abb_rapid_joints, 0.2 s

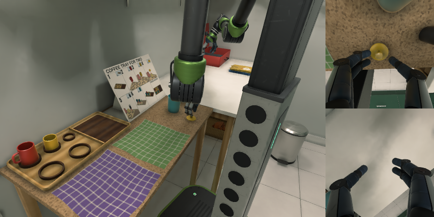R joints 54 35 67 36 -106 61, 501 -680 249, 19 -22 -96, -38 -92 14, 56, tips 0 -37 145, 12 36 147, -12 36 147. L joints -59 -8 91 23 -49 143, 251 -129 51, 0 0 -100, 7 -100 0, 40, tips 0 29 145, 12 -28 147, -12 -28 147. Torso joints 785. Base. Camera -248 739 592, 56 -68 -47, -76 -65 5
T_ROB_R: MoveAbsJ [53.5,34.7,67.2,35.8,-105.8,61.1], vmax, fine, tool0;
T_ROB_R: g_MoveTo 55.8;
T_ROB_R: Set_thumb [0.0,-36.9,145.4];
T_ROB_R: Set_index [11.5,36.0,146.7];
T_ROB_R: Set_middle [-11.5,36.0,146.7];
T_ROB_L: MoveAbsJ [-59.2,-7.7,91.2,22.7,-49.1,143.4], vmax, fine, tool0;
T_ROB_L: g_MoveTo 39.6;
T_ROB_L: Set_thumb [0.0,28.9,145.5];
T_ROB_L: Set_index [11.5,-27.7,146.8];
T_ROB_L: Set_middle [-11.5,-28.0,146.5];
Set_torso [784.9];
Set_base [0.0,0.0,0.0];

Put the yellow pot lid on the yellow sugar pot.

T_ROB_R: g_MoveTo 56.1;
T_ROB_R: Set_thumb [0.0,-37.8,145.4];
T_ROB_R: Set_index [11.5,35.5,146.6];
T_ROB_R: Set_middle [-11.5,35.5,146.6];
T_ROB_L: MoveAbsJ [-59.1,-7.0,87.4,24.0,-46.2,141.5], vmax, fine, tool0;
T_ROB_L: g_MoveTo 39.4;
T_ROB_L: Set_thumb [0.0,28.8,145.5];
T_ROB_L: Set_index [11.5,-27.6,146.8];
T_ROB_L: Set_middle [-11.5,-27.9,146.6];
Set_base [-0.1,-0.1,0.0];
